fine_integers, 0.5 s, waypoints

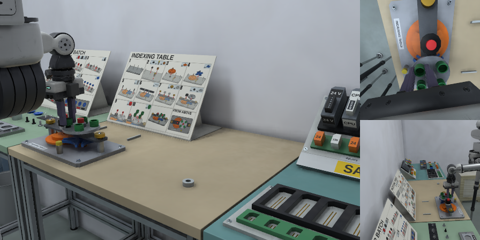R 559 323 97, 0 0 -100, 99 15 0, 26. Base. Camera -24 -594 368, 75 61 -26, 63 -78 -2
55900,32258,9704,20489,23801,9,2555,0,0,0

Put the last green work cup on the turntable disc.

55893,32269,8880,20489,23806,10,1689,-8,-4,1
